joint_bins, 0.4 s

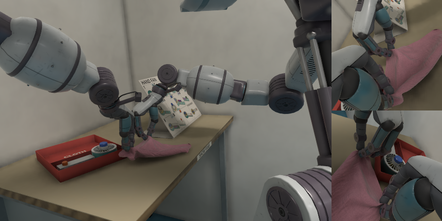R joints 55 6 -61 93 57 -73 -32, 513 270 61, 0 2 -100, -13 99 2, 0, tips 23 50 152, 30 69 154, 6 67 154. L joints 55 92 -86 137 10 -35 70, 389 354 73, 2 0 -100, -96 28 -2, 0, tips 22 -50 152, 30 -69 154, 6 -68 153. Torso joints 524. Base. Camera -432 378 358, 96 -20 -21, -22 -97 -8

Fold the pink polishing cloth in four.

133 129 133 143 124 116 150 0 128 128 128 128 128 128 128 128 128 132 137 136 138 145 119 128 0 128 128 128 128 128 128 128 128 128 128 128 128 128
